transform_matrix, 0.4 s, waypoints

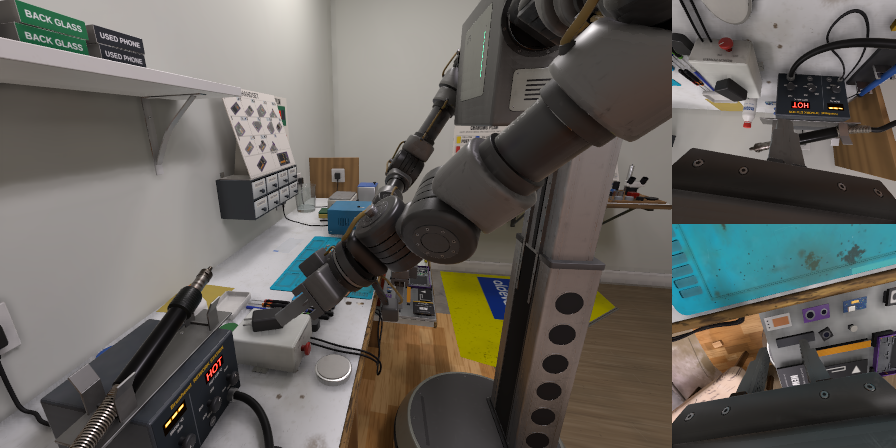R 285 51 49, 0 0 -100, -7 -100 0, 42. L 474 461 259, 75 -6 -66, 19 97 13, 0. Base. Camera 329 843 528, 16 -94 -30, -99 -16 -3
right matrix: 0.997 -0.072 -0.002 0.285 -0.072 -0.997 0.000 0.051 -0.002 0.000 -1.000 0.049; gripper: 0.042
left matrix: -0.639 0.188 0.746 0.474 0.221 0.974 -0.056 0.461 -0.737 0.129 -0.664 0.259; gripper: 0.000
base: 0.000 0.000 0.000

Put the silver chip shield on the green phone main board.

right matrix: 0.997 -0.073 -0.001 0.312 -0.073 -0.997 0.000 0.049 -0.001 0.000 -1.000 0.045
left matrix: -0.639 0.188 0.746 0.474 0.221 0.974 -0.056 0.462 -0.737 0.129 -0.664 0.259
